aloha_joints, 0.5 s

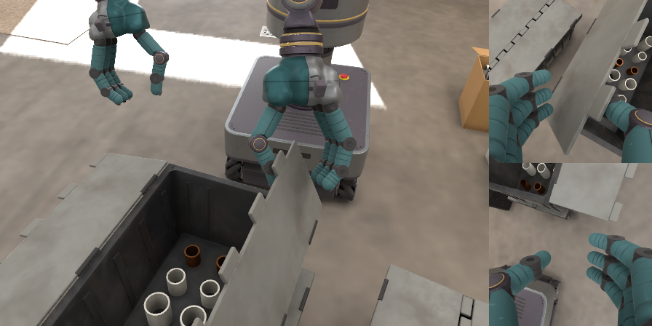R joints 40 50 -1 108 64 13 -24, 603 -417 601, 32 30 -90, 20 -95 -24, 69, tips 0 -52 231, 37 45 234, 0 45 234, -37 45 234. L joints 12 76 29 88 63 -52 22, 864 61 634, 49 15 -86, 37 -93 5, 71, tips 0 51 232, 37 -48 235, 0 -48 235, -37 -48 235. Torso joints 24. Camera 1496 86 1213, -73 -16 -66, -23 97 2
[0.216, 1.328, 0.509, 1.535, 1.099, -0.907, 0.384, 0.35, 0.000, 0.051, 0.232, 0.037, -0.048, 0.235, 0.000, -0.048, 0.235, -0.037, -0.048, 0.235, 0.695, 0.881, -0.013, 1.882, 1.109, 0.225, -0.419, 0.34, 0.000, -0.052, 0.231, 0.037, 0.045, 0.234, 0.000, 0.045, 0.234, -0.037, 0.045, 0.234, 0.024]

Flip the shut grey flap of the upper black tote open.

[0.420, 1.318, 0.569, 1.622, 0.867, -0.885, 0.846, 0.35, 0.000, 0.050, 0.233, 0.037, -0.048, 0.235, 0.000, -0.048, 0.235, -0.037, -0.048, 0.235, 0.859, 0.986, 0.375, 1.903, 1.109, -0.339, -0.072, 0.34, 0.000, -0.050, 0.232, 0.037, 0.048, 0.235, 0.000, 0.048, 0.235, -0.037, 0.048, 0.235, 0.024]
